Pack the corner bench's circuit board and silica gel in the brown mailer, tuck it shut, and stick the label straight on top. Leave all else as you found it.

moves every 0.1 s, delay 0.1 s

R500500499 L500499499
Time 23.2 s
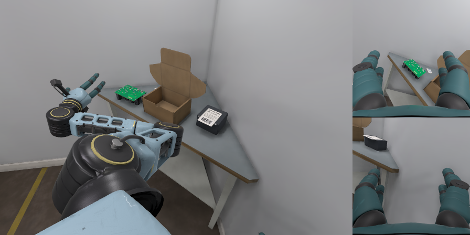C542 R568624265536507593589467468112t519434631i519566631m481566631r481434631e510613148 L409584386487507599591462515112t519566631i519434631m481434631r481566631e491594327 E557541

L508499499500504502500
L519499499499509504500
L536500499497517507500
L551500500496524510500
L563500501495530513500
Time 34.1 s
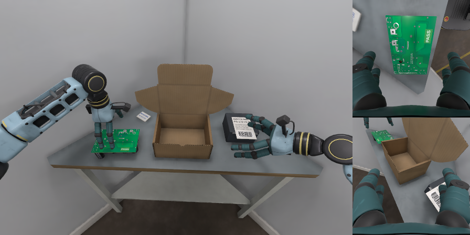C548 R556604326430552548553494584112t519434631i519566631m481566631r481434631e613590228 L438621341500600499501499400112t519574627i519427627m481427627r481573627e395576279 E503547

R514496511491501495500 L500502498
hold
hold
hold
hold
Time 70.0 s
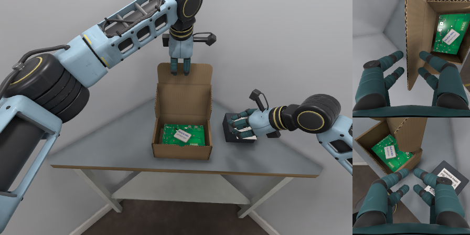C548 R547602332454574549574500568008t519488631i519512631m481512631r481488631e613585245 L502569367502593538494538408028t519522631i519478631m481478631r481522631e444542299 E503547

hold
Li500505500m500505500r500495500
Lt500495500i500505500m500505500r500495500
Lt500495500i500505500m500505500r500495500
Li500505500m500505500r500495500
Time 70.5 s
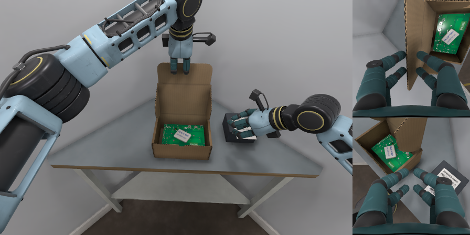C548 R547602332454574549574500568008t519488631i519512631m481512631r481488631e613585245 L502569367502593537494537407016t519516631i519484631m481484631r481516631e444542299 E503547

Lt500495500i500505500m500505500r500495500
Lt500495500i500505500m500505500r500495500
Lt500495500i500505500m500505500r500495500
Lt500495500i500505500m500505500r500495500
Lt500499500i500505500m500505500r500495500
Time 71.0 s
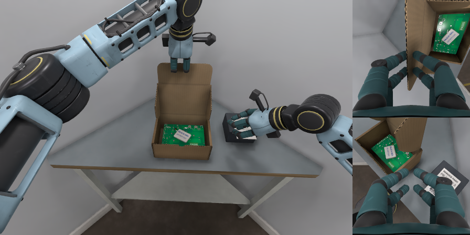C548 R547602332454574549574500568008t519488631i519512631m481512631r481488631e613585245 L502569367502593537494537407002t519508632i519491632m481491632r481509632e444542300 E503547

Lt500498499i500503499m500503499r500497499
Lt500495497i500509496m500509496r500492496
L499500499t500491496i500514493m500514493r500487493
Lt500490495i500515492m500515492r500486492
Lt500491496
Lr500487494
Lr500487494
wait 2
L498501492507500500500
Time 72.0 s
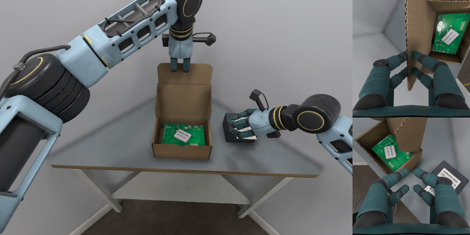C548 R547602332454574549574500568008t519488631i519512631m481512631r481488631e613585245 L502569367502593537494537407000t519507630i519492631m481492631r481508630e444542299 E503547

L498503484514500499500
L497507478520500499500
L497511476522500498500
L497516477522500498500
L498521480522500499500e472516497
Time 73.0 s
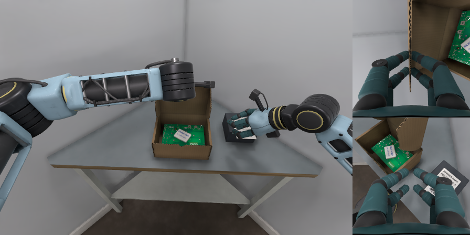C548 R547602332454574549574500568008t519488631i519512631m481512631r481488631e613585245 L501580354505555584496584446000t519505630i519491631m481491631r481505630e422554299 E503547

L498522489517500498500
L498516492511500499500
R499498500 L499508495504500500500
R497491505496497500500 L498499490496500501500
R495481510492492500500 L498491482490500501500
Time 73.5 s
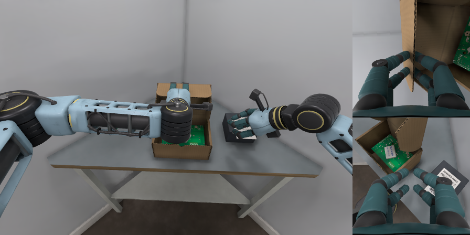C548 R547602333454575548573501568008t519488631i519512631m481512631r481488631e612585246 L501585350506541591497591459000t519506630i519491631m481491631r481506630e421558298 E503547

R492469517487487500500 L497488474487500501500t500492496i500513495m500513495r500487493e500488501
R488462522483483500500e469486563 L497490469488500500500
R482462525482482500500 L497500467494500500500
R475466526482482500500 L497511467501500500500
R468480526485484499500 L497521468508500500500
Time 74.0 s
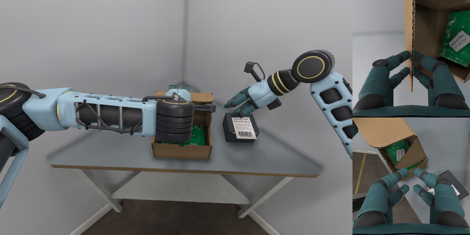C548 R541588341446582517555520581008t519488631i519512631m481512631r481488631e599579271 L500584337506551586496586449000t519506630i519491631m481491631r481506630e421555298 E503547

R462491525487487499500 L497525469511499499500i500512495m500512495r500486492
R458503524490490499500 L497528471512500499500
R457510523492492500500 L497530473512500499500
R460514518495494500500 L498528477511500499500
R465516511496496500500 L498524482509500499500
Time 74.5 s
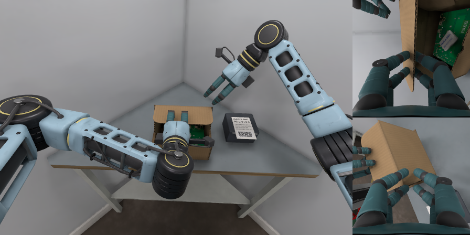C548 R525588351445583493541534585008t519488631i519512631m481512631r481488631e578570287 L499594326506535593498594465000t519506630i519491631m481491631r481506630e424563298 E503547

R472516501 L498516489505500500500
R477516493 L499508494
R482514488 L499503498
R486512488
R492508491500500500500
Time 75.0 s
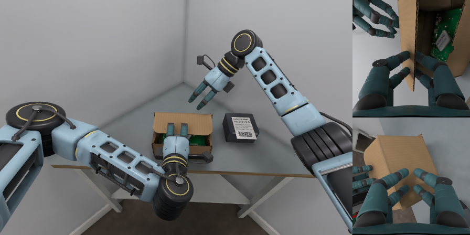C548 R515594350445583491540535585008t519488631i519512631m481512631r481488631e574573288 L499598323507530595498595470000t519507630i519491631m481491631r481506630e426566298 E503547

R496504495
Lt500490495i500511496m500511496
hold
hold
Lr500484491
hold
R499500500
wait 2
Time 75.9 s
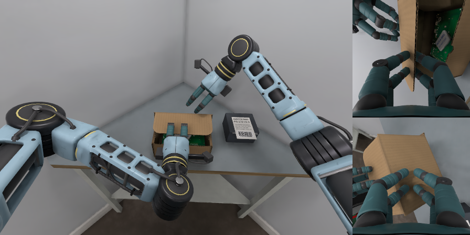C548 R514596349445583491539535585008t519488631i519512631m481512631r481488631e574574288 L499598323506530595498595470000t519506630i519491631m481491631r481506630e426566298 E503547

hold
R500500498 L499503499t500492496i500508497m500508497r500488493
R499501498 L499505498498499500500t500497499i500503499m500503499r500496498
R499501497 L499507497t500501500i500499500m500499500r500501500
R499501498 L499507497t500503500i500497500m500497500r500503500
R500501497 L499507497498500500500t500505500i500495500m500495500r500505500
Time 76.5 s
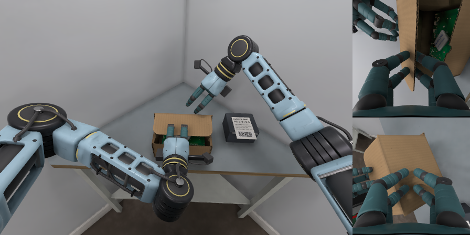C548 R514596349445583491539535585008t519488631i519512631m481512631r481488631e574574287 L499599322506531595498595469001t519508631i519490631m481490631r481508631e427567298 E503547

L499506496t500516500i500485500m500485500r500516500
L499506495498500500500i500484499m500484499
R499500497 L499506495498500500500t500511500i500484498m500485498r500512500
R499501497 L499507496496500500500t500504500i500489498m500489498r500505500
L500509498495500501500i500496499m500494499e498500500
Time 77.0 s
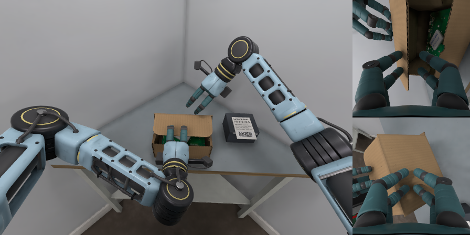C548 R514596348445583491540535585008t519488631i519512631m481512631r481489630e575575287 L499603320506534594498594466035t519524631i519472630m481473630r481523631e427569297 E503547

R500501497 L500512499493500501500i500503501m500498500e496500500
R500501497r500498501 L500514500491500501500i500506501m500501500
R500502497 L500515502490500500500i500508501m500504501
R499501497 L500514503489500500500i500507501m500506501
R499501497 L500514504489500500500i500506500m500506501
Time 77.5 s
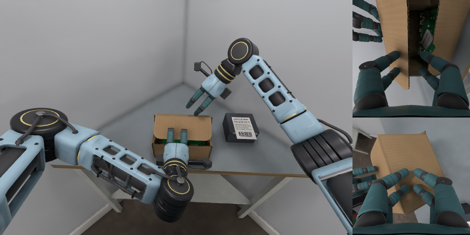C548 R514597347445583491540535585008t519488631i519512631m481512631r481488631e575576287 L499608321505544590497590457035t519524631i519473631m481470630r481524631e426569297 E503547

R500502496r500501500 L500513505490500501500i500505500
R500503496r500501500 L500513507491500501500i500504500
R500503496 L500512508491500501500
R500503497 L500511508492500500500
R500503497 L500509508493500500500
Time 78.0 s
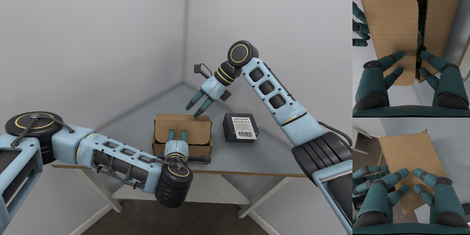C548 R513598346445583491540535585008t519488631i519512631m481512631r481488631e576577286 L499614323505557582496582443029t519524631i519479631m481476631r481524631e423571296 E503547

R500503496 L500508505i500499500
R499503496 L500507503i500497500
R499504494502500500500 L499509500499500500500e500500500
R499506492504500500500 L499510499m500499501
R499508491506500499500 L499512497i500498500
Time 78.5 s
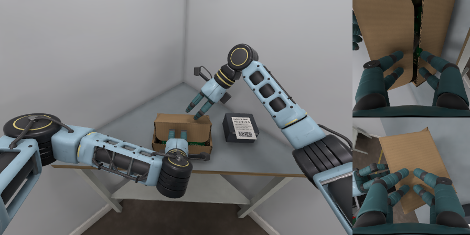C548 R513600344445583492540534585008t519488631i519512631m481512631r481488631e578579284 L499618325505561579496579439030t519524631i519477631m481477631r481524631e423571296 E503547

R500509490506500499500 L500512496i500498500
R499509490507500499500 L500513496i500498500
R500509490506500500500r500499500 L500512496
R500507493505500500500 L500509497m500498501
hold
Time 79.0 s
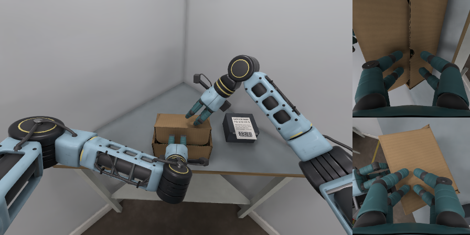C548 R513603341446584500540526588008t519488631i519512631m481512631r481489631e581583281 L499623323505561579496579439031t519524631i519477631m481477631r481524631e423574295 E503547

Li500498501
Rr500498500 Li500497501m500497501
hold
L500499499499500500500t500495500i500504500m500505500r500494500
L499495491496501501500t500489500i500511500m500511500r500488500
R499500498 L497490483493502501500t500489500i500511500m500506499r500489500
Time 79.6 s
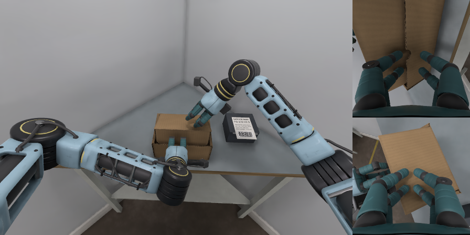C548 R513605340446584502540524588008t519488631i519512631m481512631r481488631e582584279 L499624322505563578496578438024t519520631i519480631m481480631r481520631e423574295 E503547

R499504495503499500500r500499501 L491484484490507502500t500496500i500505500m500506500r500495500
R499510492507499500500 L485479491488512502500t500498500i500502500m500502500r500499500e468478496
R499516489510500499500 L480476500489516503500t500497499i500505498m500507498r500495498e458470493
R499520488512500499500 L478474507490518503500t500497500i500502500m500503500r500498500
R499521489512500499500 L477475510490519503500t500497499i500505498m500505498r500494498
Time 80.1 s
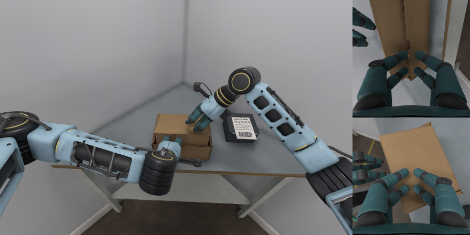C548 R513608338447584508540517590008t519488631i519512631m481512631r481488631e585587277 L494617318513573567484568429010t519513630i519487630m481487631r481513630e414568294 E503547

R499520490511500500500e514511483 L478475512490520502500t500501501i500499501m500499501r500501501
R500517493510500500500 L480477511491518502500t500498499i500505498m500505498r500496498
R500514494508500500500 L484480509493515501500t500502501i500498501m500498501r500502501
R500512496506500500500 L490486505496510501500t500500501i500499501m500499501
R500510497505500500500 L495493502t500501501
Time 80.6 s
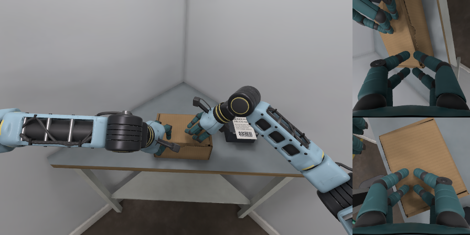C548 R513616335447582521540502592008t519488631i519512631m481512631r481488631e591592269 L486607323526581552463558428006t519512631i519490630m481490630r481510630e397557286 E503547

R500507497
R500502498502500500500
R500493499r500501500
R501484499r500501500
R505474497
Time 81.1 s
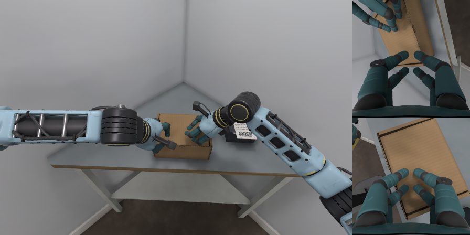C548 R513616335447582524540499592008t519488631i519512631m481512631r481488631e592592268 L485606323527582550461557428008t519512631i519488631m481488631r481512631e395556284 E503547

R511470494
R518469491
R521471489
R520476490
R515483493
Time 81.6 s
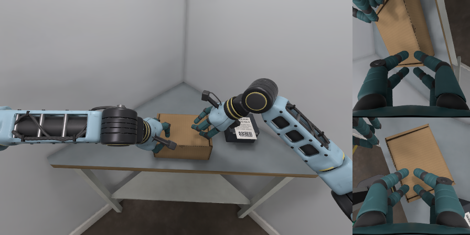C548 R520604332447581525540498592008t519488631i519512631m481512631r481488631e597588267 L485606323527582550461557428008t519512631i519488631m481488631r481512631e395556284 E503547

R508491496
R503496498
hold
hold
hold
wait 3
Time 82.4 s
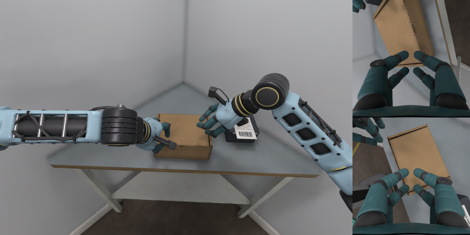C548 R522601331447581524540499592008t519488631i519512631m481512631r481488631e598587266 L485606323527582550461557428008t519512631i519488631m481488631r481512631e395556284 E503547

R500499499
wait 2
R508502497506501496500t500492500i500508500m500508500r500492500 L502498509494497496500
R518504494514502491500 L502495520487494492500
R528507492522503486500 L503492531480492487500
R534508491527504484500 L504490536476490484500
R536510490530504482500 L504490539475489482500e512500509
R537511489531504482500 L504490540474489482500
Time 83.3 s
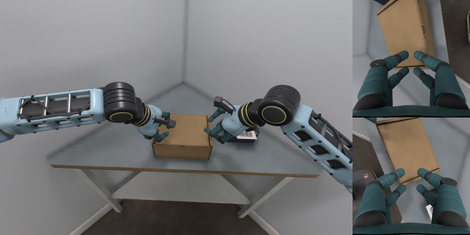C548 R532604329462579547541469586023t519480631i519520631m481519631r481481631e609585254 L487604334536588533476542413008t519512631i519488631m481488631r481512631e397556286 E503547

R537512489531504481500 L504490541475489482500
R536514490530504482500 L503490539475490483500
R534516492529504482500 L503492533479491485500
R531518493528504483500 L502494525484493488500
R529521493527504483500 L501497515491495493500
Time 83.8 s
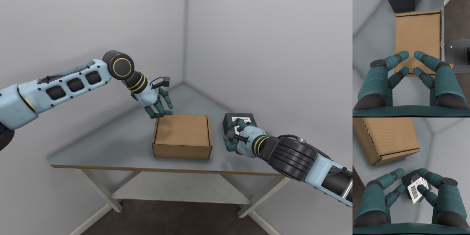C548 R548610327485557581531425559024t519480631i519520631m481520631r481480631e618580235 L489600350554584507497510401008t519512631i519488631m481488631r481512631e406559292 E503547

R528523494527504484500
R527527495527504484500
R526531496527504484500e491519482
R525534498526504484500
R523534501524503485500
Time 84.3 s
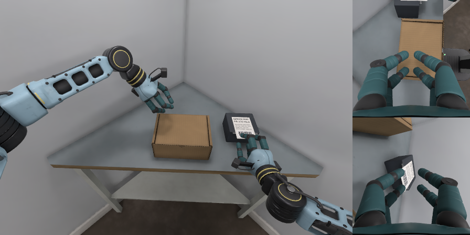C548 R561620325500523597512403523024t519480631i519520631m481520631r481480631e617585226 L489600353557582504501504400008t519512631i519488631m481488631r481512631e407559293 E503547

R516528507517502490500
R508521511509501494500
R503511510
hold
R500500501
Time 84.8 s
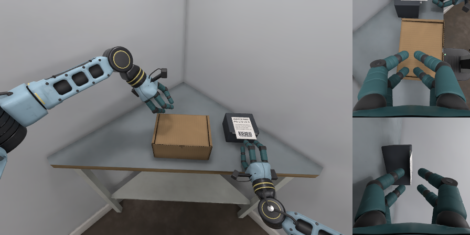C548 R566630329504504600500400504024t519480631i519520631m481520631r481480631e612593225 L489600353557582504501505400008t519512631i519488631m481488631r481512631e407559293 E503547

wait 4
L499499499
hold
hold
R500500507501500500500
R500500515
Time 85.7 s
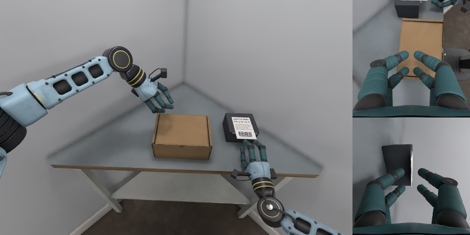C548 R566630329504504600500400504024t519480631i519520631m481520631r481480631e611593226 L489600353557582504501505400008t519512631i519488631m481488631r481512631e407559293 E503547

R500499521
R501499519
R500499512
R500499505
hold
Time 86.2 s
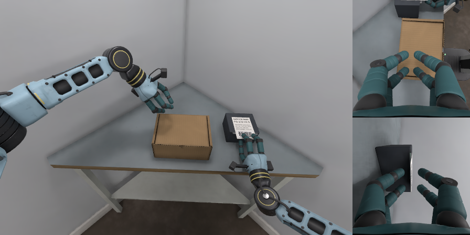C548 R567630336504503600500400503024t519480631i519520631m481520631r481480631e609595228 L489600353557582504501505400008t519512631i519488631m481488631r481512631e407559292 E503547

Rt500505500i500495500m500495500r500506500
hold
Rt500505500i500495500m500495500r500506500
Rt500505500i500495500m500495500r500506500
Rt500505500i500495500m500495500r500506500
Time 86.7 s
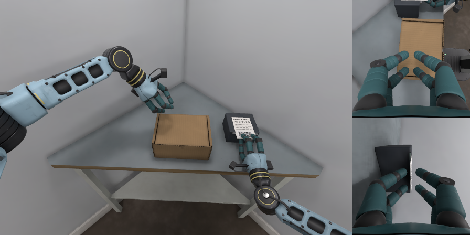C548 R567630337504503600500400503013t519486631i519515631m481515631r481486631e609596229 L489600353557582504501505400008t519512631i519488631m481488631r481512631e407559293 E503547

Rt500505500i500495500m500495500r500506500
Rt500505500i500495500m500495500r500506500
Rt500505500i500495500m500495500r500506500
Rt500505500i500495500m500495500
Rt500502500m500497500r500502500
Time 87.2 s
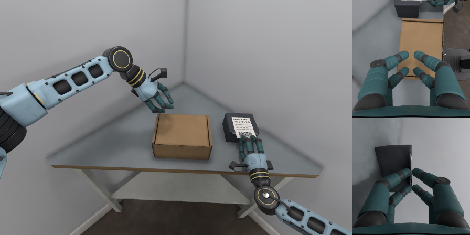C548 R566630337504503600500400503000t519493631i519508631m481509632r481494632e609596229 L489600353557582504501505400008t519512631i519488631m481488631r481512631e407559293 E503547

Rt500503498i500495497m500494497r500506497
Rt500507496i500489494m500488494r500512493
Rt500510494i500484491m500484491r500517490
Ri500485492
hold
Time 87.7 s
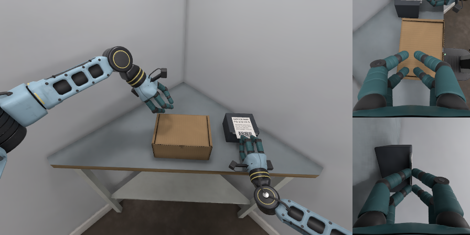C548 R567630337504503600500400503000t519494630i519507630m481507631r481495631e609596228 L489600353557582504501504400008t519512631i519488631m481488631r481512631e407559292 E503547

Rr500515492
R500495498t500508496
R500487498
R498479496
R494473494
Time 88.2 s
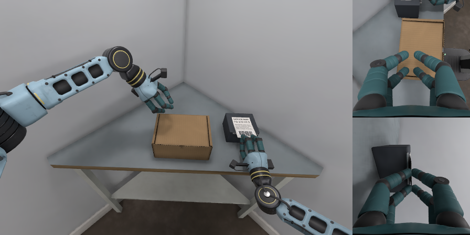C548 R567627336504503600500400503000t519495630i519507630m481507630r481495631e610594228 L489600353557582504501505400008t519512631i519488631m481488631r481512631e407559292 E503547

R488468490500501500500
R481463487
R470462486500501500500
R460465488500501500500e489514508
R450474492e476527514
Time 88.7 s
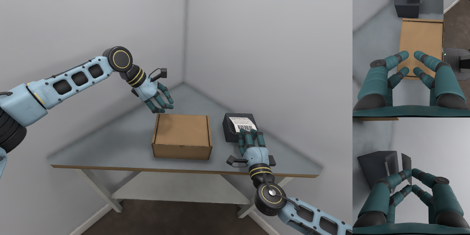C548 R557612332506504600500400504000t519495630i519507630m481507630r481495631e611593228 L489600353557582504501505400008t519512631i519488631m481488631r481512631e407559293 E503547

R443485497e465535518
R439493501e455539519
R438498503500500500500e450537520
R437499503e448532521
R437500503
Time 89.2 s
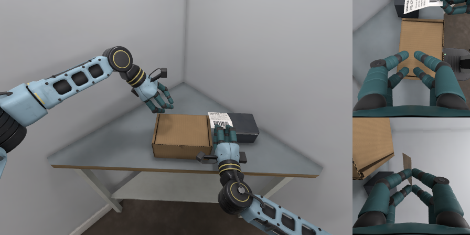C548 R532608332507504600501400504000t519495630i519506630m481507630r481495631e592609236 L489600353557582504501505400008t519512631i519488631m481488631r481512631e407559293 E503547

R438500502
R440500502499499500500
R447500502
R458499502e464505514
R473500501
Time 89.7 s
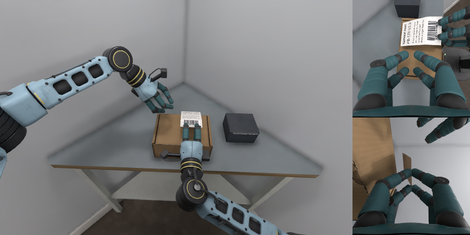C548 R507608334507505600500400505000t519495630i519506630m481507630r481495631e570616243 L489600353557582504501505400008t519512631i519488631m481488631r481512631e408559292 E503547

R487499500
R496500499
hold
hold
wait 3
R502500499
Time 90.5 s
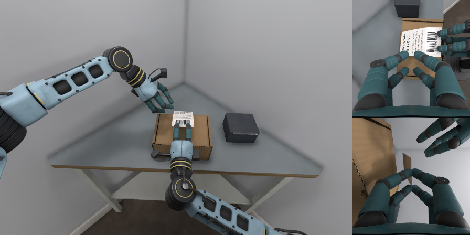C548 R504609334506505600500400505000t519495630i519506630m481507630r481495631e568616245 L489600353557582504501505400008t519512631i519488631m481488631r481512631e408559292 E503547

hold
hold
hold
R501507498496500500500
R501513497492500501500 L502500500
R501515497486500501500 L508504501
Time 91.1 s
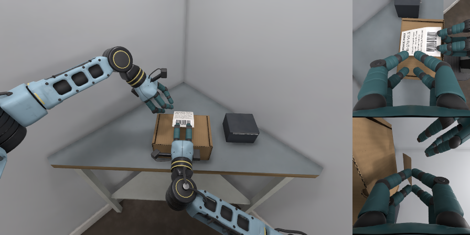C548 R504610334506507600500400507000t519495630i519506630m481507630r481495631e568617244 L489600353557582504501505400008t519512631i519488631m481488631r481512631e408559293 E503547

R501511498483500501500 L516510503
R501507499479500501500 L524515505
R501504500477500501500 L529517507
R500502501476500502500e483499511 L531517507
R500501501475500502500 L531518507
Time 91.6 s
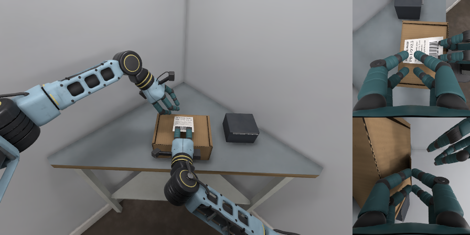C548 R504615334506535593502406535000t519495630i519506630m481507630r481495631e563617245 L497605355557582504500504400008t519512631i519488631m481488631r481512631e417562296 E503547

R500501502475500502500 L528518506
R500500503475500501500 L524518504
R500499503478500501500 L516518501
R500499502482500501500 L509518498e509506501
R500499501489500501500 L503516497e503504500
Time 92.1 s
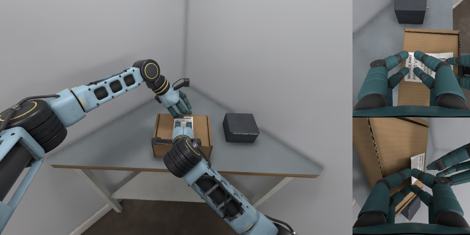C548 R504616335505564577504423563000t519495630i519506630m481507630r481495631e555615250 L507613357557582503500504400008t519512631i519488631m481488631r481512631e425565298 E503547

Rt500507497 L501513497
L500510498
L500508498
L500507499
hold
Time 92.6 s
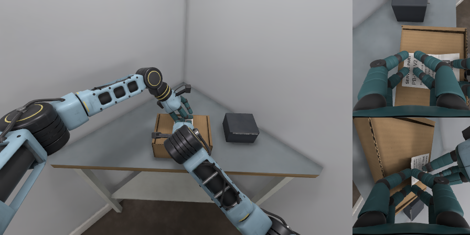C547 R504616336504571571505429571000t519495630i519506630m481506630r481495631e552614253 L508618357558582504501505400008t519512631i519488631m481488631r481511630e426566298 E503547

hold
Rt500505498i500489495m500489495r500511495
Rt500502499i500496498m500496498r500504498 Lr500502502
Rt500499500i500501500m500501500r500499500
Rt500497500i500503500m500503500r500497500
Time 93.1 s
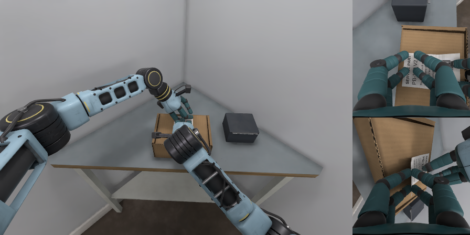C547 R504616336504571571505429570000t519494630i519507630m481507630r481495631e552614254 L508618358557582505500505400008t519512631i519488631m481488631r481511630e426566298 E503547

Rt500495500i500505500m500505500r500495500
Rt500481500i500518500m500518500r500480500
R500500500t500477500r500476499 Lr500503502
Rt500477499r500476498 Lm500499500
Rt500484499i500507501r500482498
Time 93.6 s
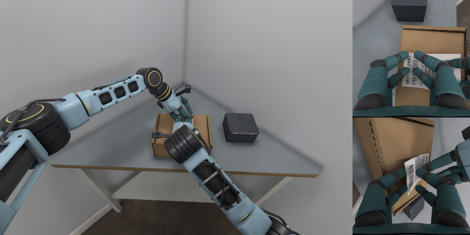C548 R504616336504571571505429570030t518476630i519522630m481522631r481477631e552614253 L508618357557582504500505400008t519512631i519488631m481489631r481511631e426566298 E503547

Rt500496500m500503500r500487498
Rt500505501r500498500 Lr500503502
Rt500508501r500507501
Rt500506501r500509502
Lm500500501r500505502
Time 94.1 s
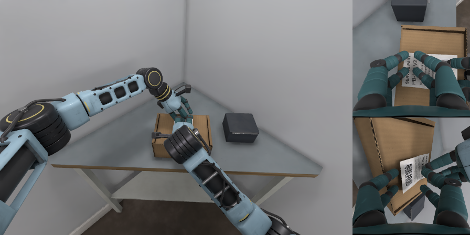C547 R504616336504571571505429570038t518472631i519526631m481526631r481469630e552614254 L508618358557582504501505400008t519512631i519488631m481488631r481511631e426566299 E503547

Rr500504501
hold
hold
Lm500499501r500505502
hold
